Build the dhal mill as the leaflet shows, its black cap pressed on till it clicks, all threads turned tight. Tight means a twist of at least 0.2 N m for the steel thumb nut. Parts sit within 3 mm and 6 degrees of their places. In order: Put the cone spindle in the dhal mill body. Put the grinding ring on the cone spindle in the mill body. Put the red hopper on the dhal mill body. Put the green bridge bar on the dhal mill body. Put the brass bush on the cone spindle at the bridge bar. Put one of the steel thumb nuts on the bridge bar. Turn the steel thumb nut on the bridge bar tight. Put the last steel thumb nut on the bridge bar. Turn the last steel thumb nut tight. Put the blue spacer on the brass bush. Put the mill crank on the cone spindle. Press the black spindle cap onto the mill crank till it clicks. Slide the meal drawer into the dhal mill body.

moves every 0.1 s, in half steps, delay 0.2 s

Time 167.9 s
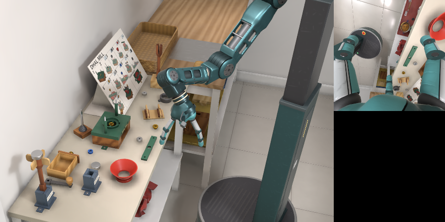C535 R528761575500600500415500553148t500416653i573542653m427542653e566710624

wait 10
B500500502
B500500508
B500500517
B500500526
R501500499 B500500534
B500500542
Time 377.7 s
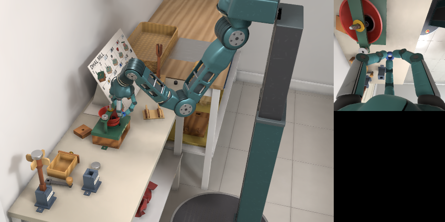C535 R468760612500600500574500433016t500485652i515509652m486508652e528746610

R454480559
R471502536
R485518517500502500500
R497518506
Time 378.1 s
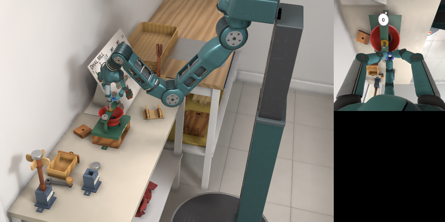C535 R457753627500600500571499429016t500485652i515509652m486508652e518740617

hold
hold
hold
hold
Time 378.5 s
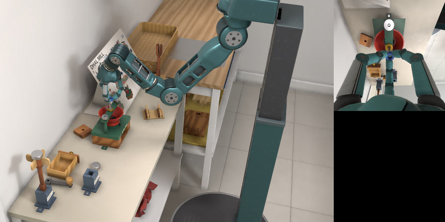C535 R455756629501600500570499429016t500485652i515509652m486508652e518740618

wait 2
R500502500
R500506500
R500510500
R499512499499500499500
R497512500
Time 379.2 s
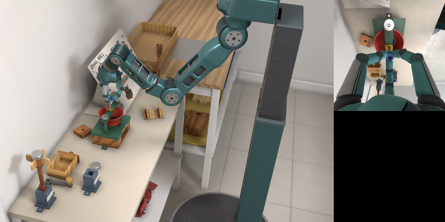C535 R455756629500600500570499429016t500485652i515509652m486508652e518740618

R496512501496500498500
R499512501
R499510501
R500510500
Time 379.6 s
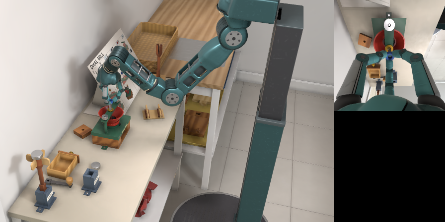C535 R454759629502600498570498429016t500485652i515509652m486508652e519741618

R500512500
R500512500t500513494m518490489
R500512500
R500512500
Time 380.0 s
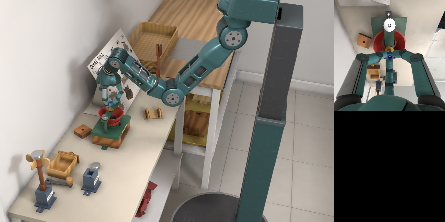C535 R454761629502600498570497429016t500485652i515509652m486508652e520741619

R500512500
R500512500
R500512500
R500512500
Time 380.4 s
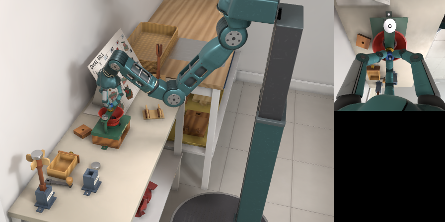C535 R454763629502600498570497429016t500485652i515509652m486508652e521742619

R500512500
R500512500
R500512500
R500508500
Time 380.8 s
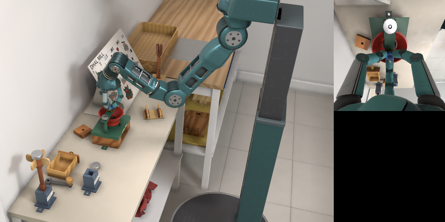C535 R454766629502600498570497429016t500485652i515509652m486508652e522743619

hold
hold
R500502500t500507497i491495495m509495495
R499500499t500500501i499500500m501500500
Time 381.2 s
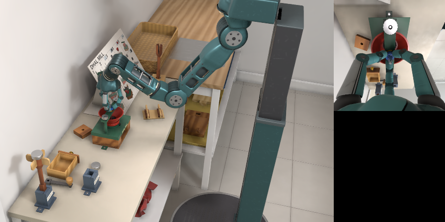C535 R454768629501600498570497429016t500485652i515509652m486508652e522743619

R499498499t500499500i501500500m499500500
Rt500499500i501501500m499501500
R500500500t500498499i501501499m499501499
Rt500497499i502501499m498501499
